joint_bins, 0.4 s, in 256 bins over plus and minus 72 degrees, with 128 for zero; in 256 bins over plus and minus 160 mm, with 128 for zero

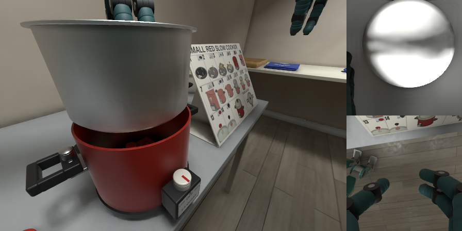R joints 86 88 -58 99 103 -101 99, 440 -378 302, 0 0 -100, 43 -90 0, 40, tips 0 -29 146, 12 28 147, -12 28 147. L joints 115 35 -82 91 -71 85 91, 422 -25 259, -3 -1 -100, 98 22 -3, 126, tips 0 86 136, 12 -78 146, -12 -78 146. Torso joints 474. Base. Head -17 29. Camera 195 -26 273, 84 -25 -48, -29 -96 0

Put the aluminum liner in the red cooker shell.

128 128 128 128 128 128 128 81 128 128 128 128 128 128 128 128 128 125 127 127 128 127 126 128 255 128 128 128 128 128 128 128 128 128 128 128 128 128 128 128
